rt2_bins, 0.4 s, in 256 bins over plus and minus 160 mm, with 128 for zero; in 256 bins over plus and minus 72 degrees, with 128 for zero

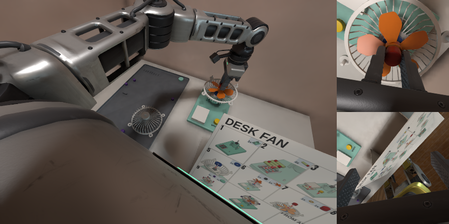R 325 -270 456, 0 0 -100, -58 -82 0, 110. L 549 30 145, 0 0 -100, 93 36 0, 24. Base. Head 32 57. Camera 99 37 505, 46 29 -84, 53 -85 0

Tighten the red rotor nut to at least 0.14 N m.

0 128 128 128 128 128 128 0 128 128 128 128 128 40 255 128 128 128 128 128
